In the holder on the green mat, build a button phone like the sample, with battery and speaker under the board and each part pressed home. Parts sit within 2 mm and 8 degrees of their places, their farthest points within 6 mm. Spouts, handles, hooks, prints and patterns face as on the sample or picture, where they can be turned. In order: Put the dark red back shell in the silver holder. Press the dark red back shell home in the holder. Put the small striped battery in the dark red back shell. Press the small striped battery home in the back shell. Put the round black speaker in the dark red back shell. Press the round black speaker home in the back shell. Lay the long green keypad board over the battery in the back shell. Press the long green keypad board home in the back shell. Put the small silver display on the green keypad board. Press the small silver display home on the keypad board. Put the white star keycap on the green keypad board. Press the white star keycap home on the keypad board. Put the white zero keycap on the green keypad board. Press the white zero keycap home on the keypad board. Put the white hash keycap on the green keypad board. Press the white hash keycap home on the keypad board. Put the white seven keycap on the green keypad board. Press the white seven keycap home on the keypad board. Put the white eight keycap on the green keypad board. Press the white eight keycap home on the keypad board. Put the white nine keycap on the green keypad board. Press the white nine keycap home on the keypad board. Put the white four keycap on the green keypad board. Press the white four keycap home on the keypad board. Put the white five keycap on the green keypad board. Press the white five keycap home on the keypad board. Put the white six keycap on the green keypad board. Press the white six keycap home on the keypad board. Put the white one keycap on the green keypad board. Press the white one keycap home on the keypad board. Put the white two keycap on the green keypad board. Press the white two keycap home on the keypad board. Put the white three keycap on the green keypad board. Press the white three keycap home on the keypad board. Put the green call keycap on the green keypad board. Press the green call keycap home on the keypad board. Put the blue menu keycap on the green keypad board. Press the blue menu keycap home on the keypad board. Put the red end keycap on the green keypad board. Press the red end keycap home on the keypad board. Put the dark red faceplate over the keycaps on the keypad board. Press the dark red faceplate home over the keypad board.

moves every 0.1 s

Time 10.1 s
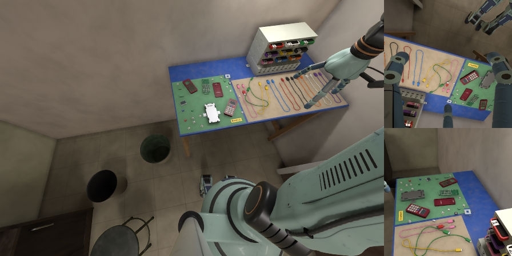C566 R612599334500600499400500504142t500418647i571541647m429541647e564510266

hold
R500504500
R500511499e500511500
R500520499e499521500
R500523498e499526500
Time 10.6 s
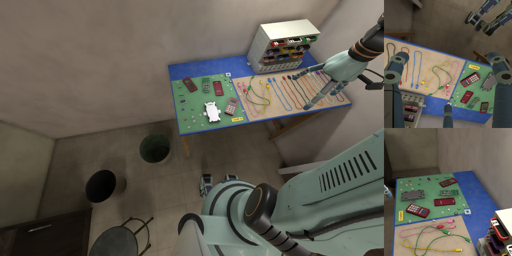C566 R612600333500600499400500504142t500418647i571541647m429541647e564509266

R500522499500500500500e500524500
R500521502e500522500
R500518502e499521500
R500509501e498517498
hold
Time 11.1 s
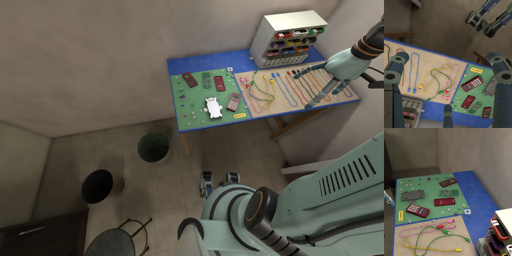C566 R612598334500600499400500504142t500418647i571541647m429541647e564510266

hold
hold
R500501500500500500500
hold
B504500500
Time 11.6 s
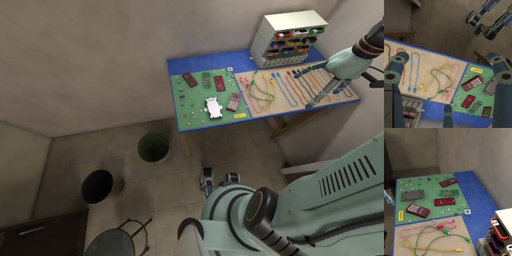C566 R612598333500600499400500505142t500418647i571541647m429541647e564511266

R500501500 B516501500
B533502500
B545502500
B551502500
B547502500
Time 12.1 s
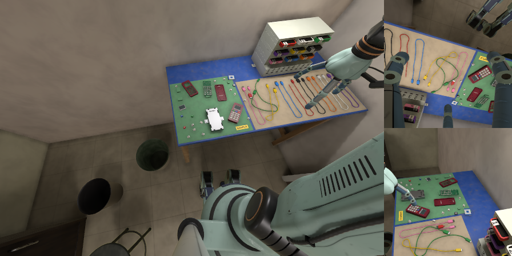C566 R612598333500600499400500505142t500418647i571541647m429541647e563511262

B535502500
B518501500
hold
hold
hold
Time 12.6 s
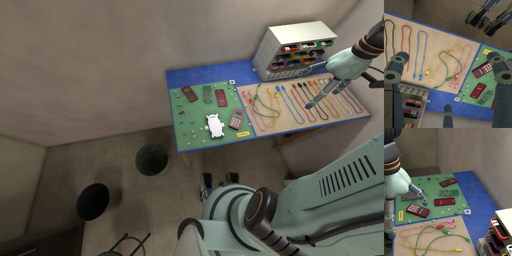C566 R612598334500600499400500505142t500418647i571541647m429541647e563511266

hold
hold
hold
R499500499t500501500i499500500m501500500
R493501500t500512500i490494500m510494500
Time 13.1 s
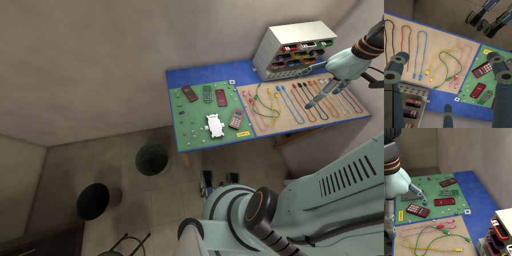C566 R612598333500600499400500505142t500419647i570540647m430540647e563511266

R483503501500501500500
R468506501500502500500t500510499i491495499m509495499
R454509501500502500500t500507499i491495499m509495499
R445510501500503500500t500506500i490495500m510495500
R440511501500503500500t500505500i490494500m510494500
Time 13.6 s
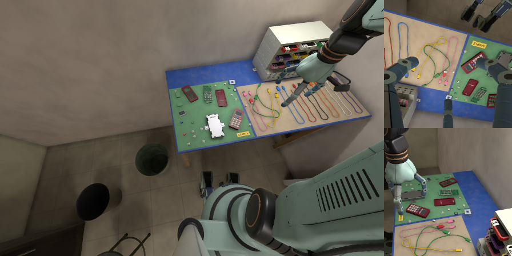C566 R589602334501600499400501509108t500435647i553531647m447531647e557508260

R440512501500503501500t500506500i489494500m511494500
R441511500500503501500t500507500i490494500m510494500
R449510500500503501500t500508500i490494500m510494500
R460508501t500509500i490494500m510494500
R473505501500502501500t500509500i496497500m504497500
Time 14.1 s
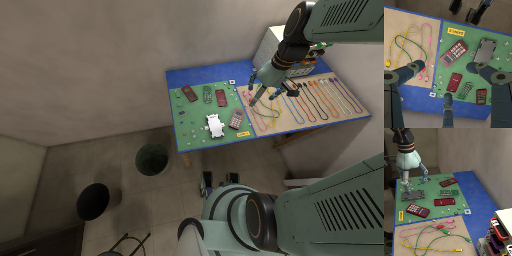C566 R562608334501600499401501513077t500448646i538522647m462522647e552507256

R483503500t500509500i496497500m504497500
R492502500t500507500i499500500m501500500
Rt500505499i490495498m510495498
R500500501t500504500i499499500m501499500
Rt500503500i497498500m503498500
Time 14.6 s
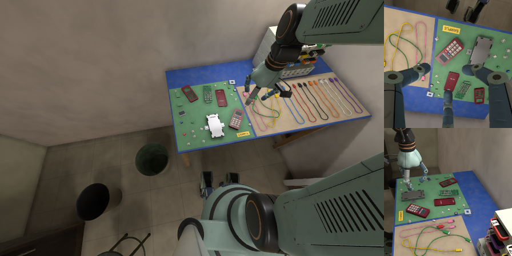C566 R559608334501600499401501514062t500457646i532519646m468518646e552507256

Rt500503501i503502501m497502501
R499498502500503500500
R496499506500508500500t500501500i502501500m498501500
R492510513500517500500
R488524521500526500500
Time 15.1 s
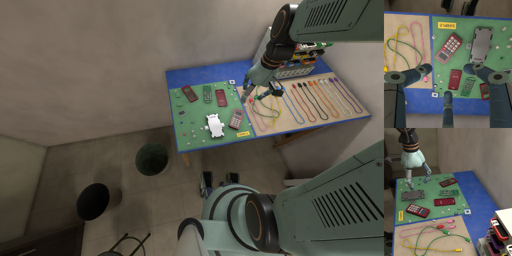C566 R557611338501600499405501533064t500460647i535520646m466520646e552508260

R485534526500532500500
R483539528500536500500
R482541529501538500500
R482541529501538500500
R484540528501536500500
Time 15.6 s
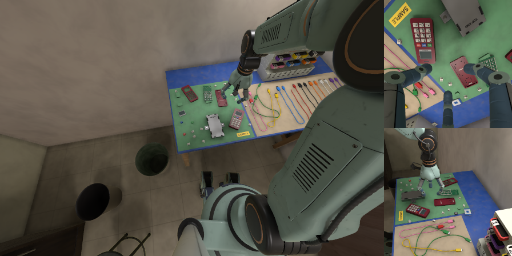C566 R547632353501600499447501585064t500460646i535520646m465520646e550517281

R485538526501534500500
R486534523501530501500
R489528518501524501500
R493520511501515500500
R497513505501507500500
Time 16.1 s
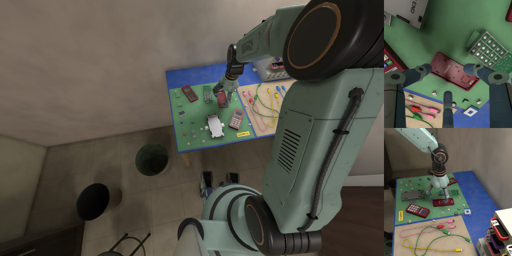C566 R541647363500600499487501599064t500460646i535520646m465520646e548529296

R499506502501503500500
hold
hold
hold
R501494498
R503490494
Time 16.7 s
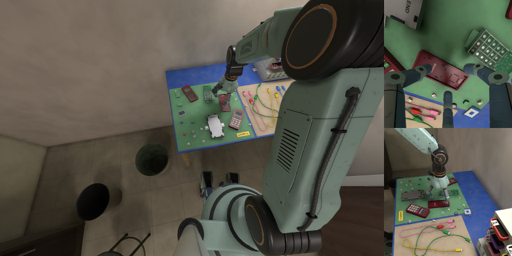C566 R541648363500600500489500599064t500460646i535520646m465520646e547529296

R507494484
R509501476
R508505481
R504507490
R501505497
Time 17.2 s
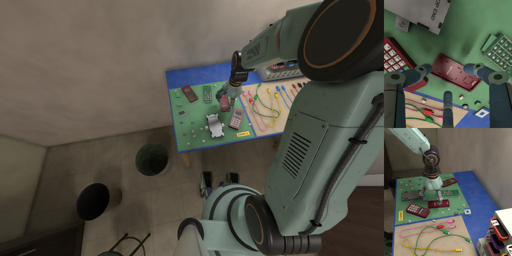C566 R545648354500600500489500599064t500460646i535520646m465520646e549525291

R500502500
hold
hold
R500507500500501500500
R500513499
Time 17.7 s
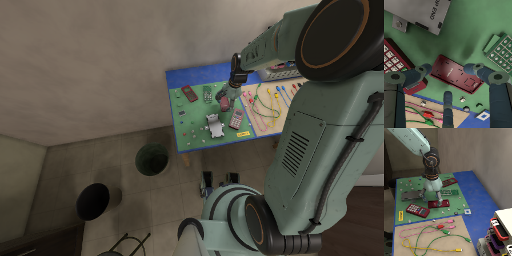C566 R545649354500600500490500599064t500460646i535520646m465520646e549525292

R500512499
R500507500
hold
hold
hold
Rt500511500i491495500m509495500
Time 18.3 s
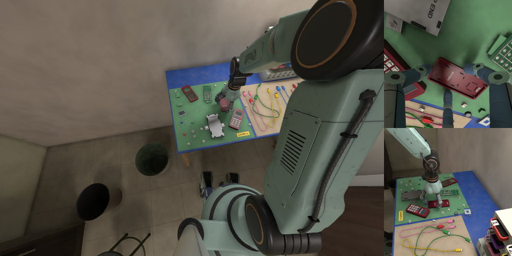C566 R545653354500600500490500599063t500460646i534520646m466520646e549527294

Rt500503499i496498499m504498499
Rt500503500i497498500m503498500
Rt500501500
Rt500505499i495497499m505497499
Rt500508499i491495498m509495498
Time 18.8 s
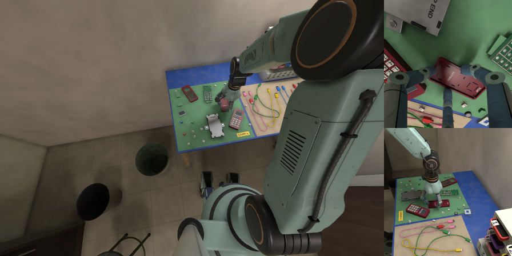C566 R545653354500600500490500599051t500468646i530516646m470516646e549527294

Rt500500501i499500500m501500500
Rt500501500i495498499m505498499
Rt500504499i491496498m509496498
hold
hold
hold
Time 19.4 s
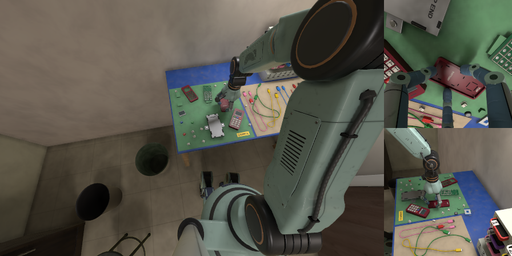C566 R545653354500600500490500599050t500469646i530516647m470516647e549527294

R499493498
R497485493500499500500
R489482475500498500500
R481485457499497500500
R476490445499496500500
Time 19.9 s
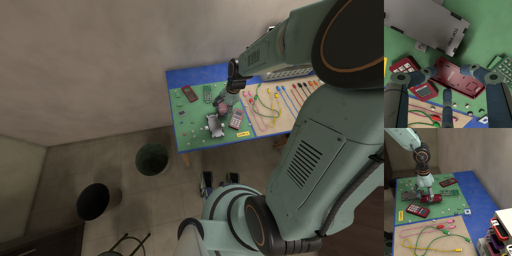C566 R539646341500600500486500599050t500469646i530516647m470516647e548520285

R474494441500496500500
R477497447500497500500
R481500456499497500500
R488503471
R493504484499499501500
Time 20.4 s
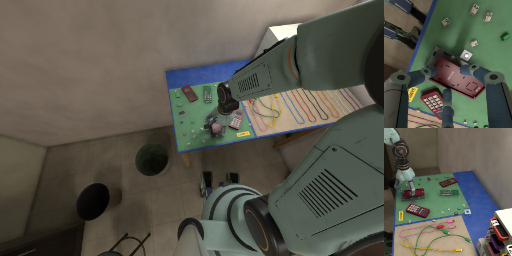C566 R530645318501600500481500598050t500469646i530516647m470516647e546512270

R497503493
hold
hold
hold
R500503501
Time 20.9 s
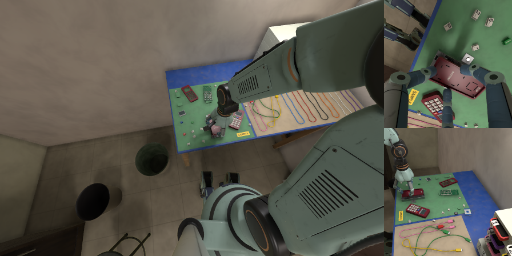C566 R529646317500600500481500598050t500469646i530516647m470516647e545511270

R500506501
R500506500
R500504500
R500503500t500503499m509497497
R500503500
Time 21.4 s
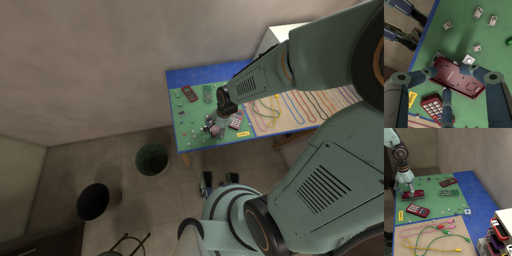C566 R529648317500600500481500598049t500470646i530515647m470515647e545513272

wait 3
R500501500t500502499i492498498m508498498
R500500500t500499500i496500499m504500499
Rt500495501i501503500m499503500
Rt500493501i502504500m498504500
Rt500494501i503504500m498504500
Rt500497500
